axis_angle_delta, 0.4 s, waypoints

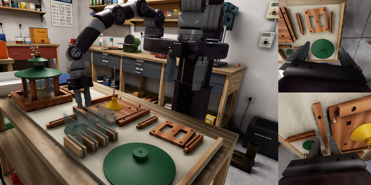R 559 -21 869, -6 29 -95, -99 -17 1, 30. L 383 346 1047, 0 0 -100, 0 100 0, 94. Base. Camera 810 690 1175, -58 -75 -31, -80 59 7

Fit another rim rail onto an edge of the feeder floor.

right position: -0.1 1.1 -3.8; rotation: 0.11 -0.99 0.00 0.4
left position: 0.0 0.0 0.0
base: 0.0 0.0 0.0
